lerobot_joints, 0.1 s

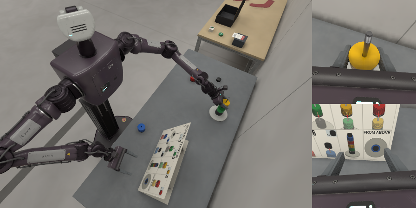R joints 93 91 -141 136 12 -30 -110, 437 -237 990, 78 24 -58, 29 -96 0, 85. L joints 55 51 -70 60 -15 -24 -91, 741 458 945, 78 22 -58, 27 -96 0, 54. Torso joints 814. Base. Camera 635 -356 1937, -27 46 -85, 84 54 3
{"right_j1.pos": 93.2, "right_j2.pos": 91.5, "right_j3.pos": -141.2, "right_j4.pos": 135.7, "right_j5.pos": 12.4, "right_j6.pos": -30.1, "right_j7.pos": -110.2, "right_grip.pos": 77, "left_j1.pos": 54.8, "left_j2.pos": 50.5, "left_j3.pos": -70.2, "left_j4.pos": 60.1, "left_j5.pos": -14.6, "left_j6.pos": -23.6, "left_j7.pos": -91.0, "left_grip.pos": 49, "t1.pos": 813.8, "forward.pos": 0.0, "left.pos": 0.0, "turn_left.pos": 0.0}

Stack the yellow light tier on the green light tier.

{"right_j1.pos": 93.1, "right_j2.pos": 91.4, "right_j3.pos": -141.2, "right_j4.pos": 135.7, "right_j5.pos": 12.4, "right_j6.pos": -30.1, "right_j7.pos": -110.2, "right_grip.pos": 77, "left_j1.pos": 53.8, "left_j2.pos": 48.8, "left_j3.pos": -70.9, "left_j4.pos": 57.3, "left_j5.pos": -12.4, "left_j6.pos": -22.4, "left_j7.pos": -91.6, "left_grip.pos": 44, "t1.pos": 814.0, "forward.pos": -0.1, "left.pos": 0.0, "turn_left.pos": 0.0}
